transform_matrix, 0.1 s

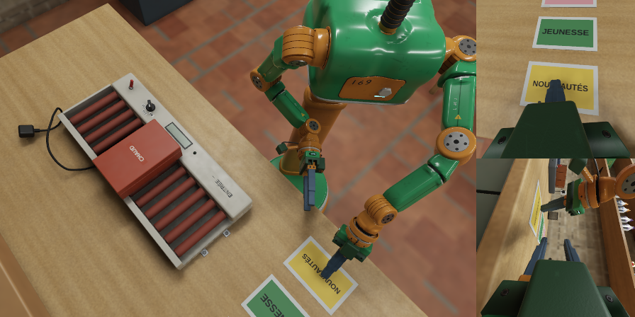R 358 -110 63, 100 -4 0, 0 0 100, 34. L 524 -61 17, 51 -34 -79, -56 -83 -1, 0. Camera 636 -312 892, -43 1 -90, -5 100 4
right matrix: 0.038 0.001 0.999 0.358 0.999 0.005 -0.038 -0.110 -0.005 1.000 -0.001 0.063; gripper: 0.034
left matrix: 0.647 -0.563 0.515 0.524 -0.451 -0.827 -0.337 -0.061 0.615 -0.014 -0.788 0.017; gripper: 0.000

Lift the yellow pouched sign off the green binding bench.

right matrix: -0.054 0.005 0.999 0.336 0.999 0.005 0.054 -0.059 -0.005 1.000 -0.006 0.042
left matrix: 0.646 -0.562 0.516 0.524 -0.450 -0.827 -0.337 -0.060 0.616 -0.015 -0.788 0.017
